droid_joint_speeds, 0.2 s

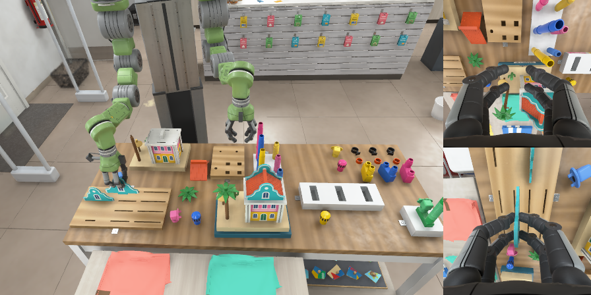R joints 10 -6 51 64 134 127 -41, 533 -285 163, 12 -4 -99, -96 26 -13, 0, tips 18 -7 146, 18 8 146, -18 8 146, -18 -7 146. L joints 1 -5 86 35 113 156 7, 529 203 297, 0 0 -100, 26 96 0, 28, tips 18 22 146, 18 -22 146, -18 -22 147, -18 22 146. Torso joints 840. Base. Camera 1311 1 986, -73 12 -68, 20 98 -4

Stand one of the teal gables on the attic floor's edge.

[-0.59, -0.38, 0.39, 0.26, -0.44, 0.55, 0.20, 1.00, 0.000, 0.000, 0.000, 0.000, 0.000, 0.000, 0.000, 0.000, 0.000, 0.000, 0.000, 0.000, 0.00, 0.00, 0.00, 0.00, 0.00, 0.00, 0.00, 0.78, 0.000, 0.000, 0.000, 0.000, 0.000, 0.000, 0.000, 0.000, 0.000, 0.000, 0.000, 0.000, 0.000, 0.000, 0.000, 0.00]
